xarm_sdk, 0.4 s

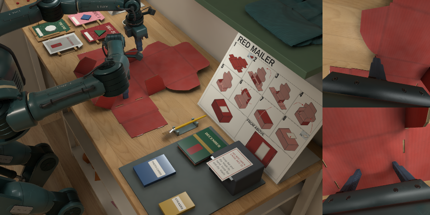R 485 -44 15, 1 0 -100, -3 -100 0, 90. L 648 83 67, 10 -1 -100, -9 -100 0, 0. Base. Camera 16 -1075 965, 39 61 -68, 84 -54 0
right.set_servo_cartesian([485.0, -44.2, 15.1, 180.0, -0.6, -1.8])
right.set_gripper_position(692)
left.set_servo_cartesian([648.2, 82.8, 67.5, 179.7, -5.7, -4.9])
left.set_gripper_position(0)
base.move(0.0, 0.0, 0.0)

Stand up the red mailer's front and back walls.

right.set_servo_cartesian([484.8, -45.3, 5.0, 180.1, -0.4, -1.9])
right.set_gripper_position(694)
left.set_servo_cartesian([613.3, 86.1, 89.2, 179.9, -0.2, -5.2])
left.set_gripper_position(4)
